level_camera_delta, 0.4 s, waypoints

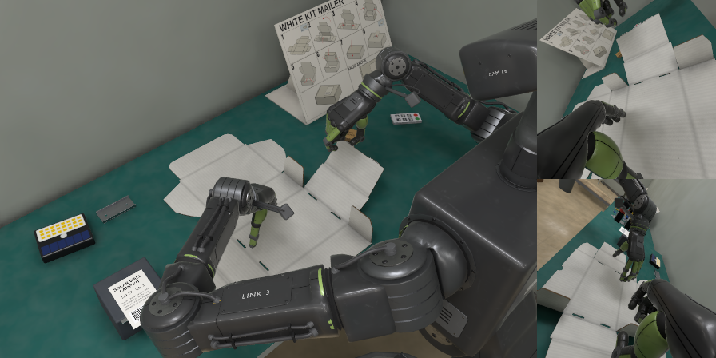R 177 822 907, -7 100 -5, -87 -9 -48, 22, tips 17 22 106, 17 73 108, 6 44 74, -10 40 66, -21 39 59. L -11 917 757, 2 100 0, -36 1 -93, 96, tips 15 12 123, 21 -106 124, 4 -106 125, -13 -107 122, -28 -104 102. Base. Camera 989, 0 71 70, 100 0 0

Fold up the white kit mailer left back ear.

R500500500500500499501t500499500i500500500m500500500r500500500l501500500 L484487500499465500500t500500500m500500500 B500500500
